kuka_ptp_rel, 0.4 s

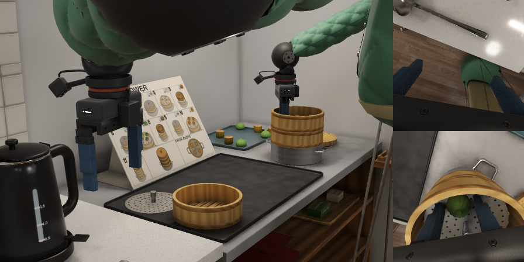R joints 43 88 -74 116 74 -63 6, 516 -581 136, 0 0 -100, 44 -90 0, 46. L joints 40 83 -57 136 74 -82 52, 481 406 265, 0 0 -100, 0 -100 0, 110. Torso joints 945. Base. Camera 2 1055 529, 44 -86 -25, -89 -45 -1

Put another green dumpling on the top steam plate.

R: PTP_REL {A1 2.75, A2 3.11, A3 4.25, A4 0.60, A5 5.69, A6 -5.11, A7 -1.07}
L: PTP_REL {A1 0.04, A2 -0.02, A3 0.03, A4 0.02, A5 0.04, A6 -0.08, A7 0.02}
